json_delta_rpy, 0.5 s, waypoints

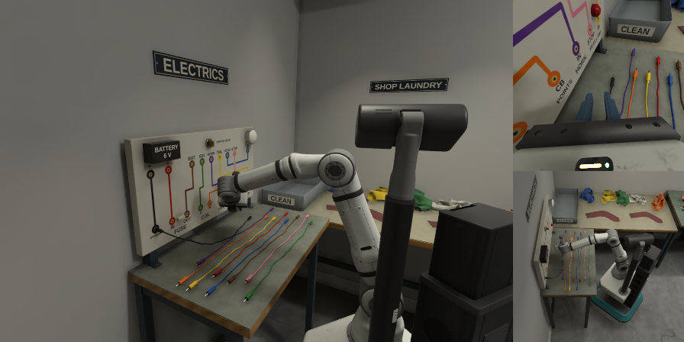R 572 279 90, 68 -36 -63, -48 -88 -1, 20. Base. Camera -420 597 492, 90 -37 -23, -38 -93 0

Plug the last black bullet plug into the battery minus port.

{"arm": {"position": {"x": 42.3, "y": -63.7, "z": -43.1}, "rotation": {"roll": -0.2, "pitch": -0.2, "yaw": -14.5}}, "base": {"forward": -0.1, "left": 0.0, "turn_left": 0.0}}
